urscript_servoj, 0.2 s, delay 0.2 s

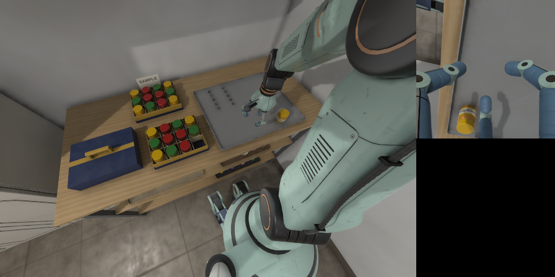R joints 27 4 123 7 45 -16, 312 -160 929, -1 1 -100, 96 -27 -1, 58, tips 0 -37 146, 32 18 146, -32 19 146. Torso joints 203. Base. Camera 36 185 1433, 44 -19 -88, -39 -92 0
servoj([0.4698, 0.0623, 2.1524, 0.1278, 0.7823, -0.2815])
rq_move(151)
set_thumb([0.000, -0.037, 0.146])
set_index([0.032, 0.018, 0.146])
set_middle([-0.032, 0.019, 0.146])
set_torso([0.203])
set_base([0.000, 0.000, 0.0000])

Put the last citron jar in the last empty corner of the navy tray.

servoj([0.6906, 0.1924, 1.9912, 0.1512, 0.8334, -0.5116])
rq_move(150)
set_middle([-0.033, 0.019, 0.146])
